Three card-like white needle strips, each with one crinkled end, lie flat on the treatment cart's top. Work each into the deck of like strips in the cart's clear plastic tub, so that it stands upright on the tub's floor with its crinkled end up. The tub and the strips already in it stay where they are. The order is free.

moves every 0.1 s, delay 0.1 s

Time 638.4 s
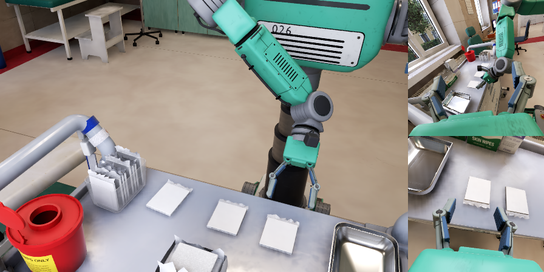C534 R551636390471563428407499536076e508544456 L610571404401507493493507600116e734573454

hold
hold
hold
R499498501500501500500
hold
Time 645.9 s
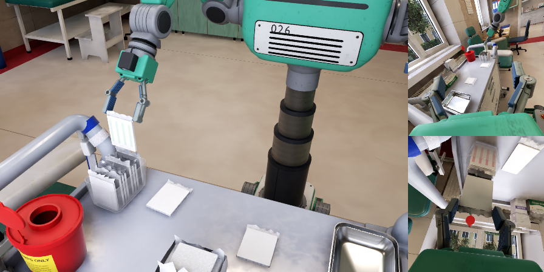C534 R459597416472577442590501457067e497491499 L610571404401507493493507600116e735573454

hold
R499500502
R499502502
R500506502
R500509502
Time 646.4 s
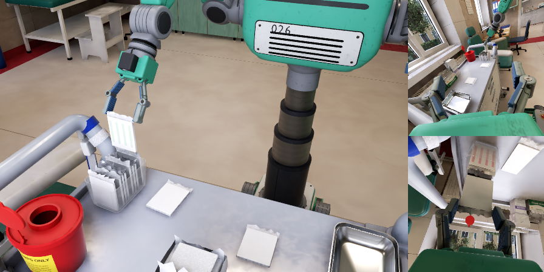C534 R459598416472577442590500457067e496492498 L610571404401507493493507600116e735573454

R500511502
R500512501
R499514501
R499518502
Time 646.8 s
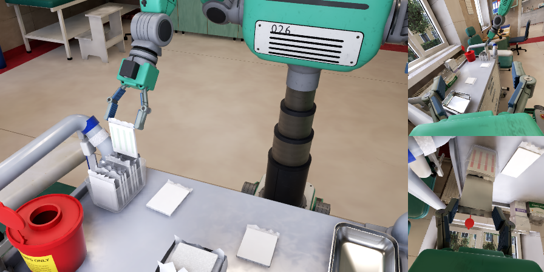C534 R459602416472576442590500457067e495494496 L610571404401507493493507600116e735573454

R499521502
R500525502
R500525501
R500523501
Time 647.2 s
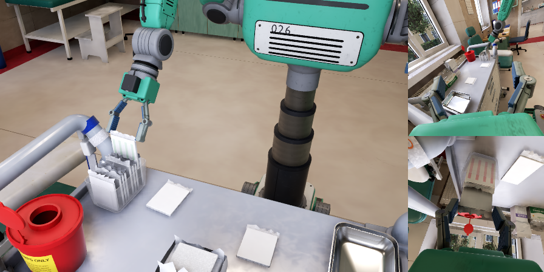C534 R459611416472577442590500457067e491498491 L610571404401507493493507600116e735573454

R499519501
R499515502
R499512502
R500514503500500500500
